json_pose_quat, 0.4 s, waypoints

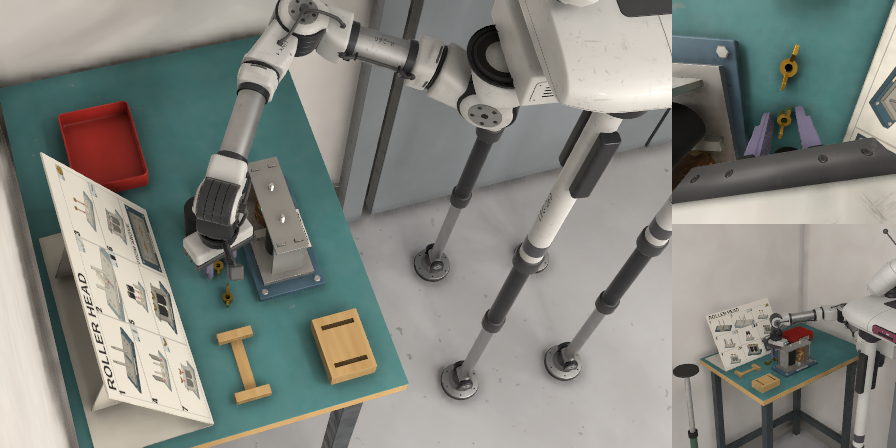R 746 184 13, 0 0 -100, 90 43 0, 32. Camera 848 1025 1701, -17 -46 -87, -98 18 9
{"arm": {"position": [0.746, 0.184, 0.013], "rotation": [0.000, -0.533, -0.846, 0.002], "gripper": 0.032}}

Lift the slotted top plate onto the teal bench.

{"arm": {"position": [0.746, 0.184, 0.093], "rotation": [0.001, -0.588, -0.809, 0.001], "gripper": 0.072}}
